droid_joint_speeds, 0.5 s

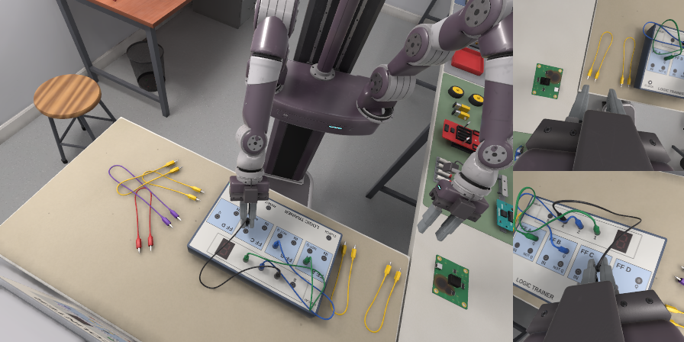R joints -3 -3 68 77 70 8 -82, 530 -137 100, 56 16 -81, 28 -96 0, 11. L joints 22 15 8 110 29 29 -57, 485 300 203, 41 -9 -91, -21 -98 0, 35. Torso joints 709. Base. Camera 844 -139 806, -56 -1 -83, -20 97 12

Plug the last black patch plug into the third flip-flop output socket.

[-0.01, 0.02, 0.07, -0.09, 0.02, -0.01, -0.02, 1.00, 0.00, 0.00, 0.00, 0.00, 0.00, 0.00, 0.00, 0.63, 0.000, 0.000, 0.000, 0.000]
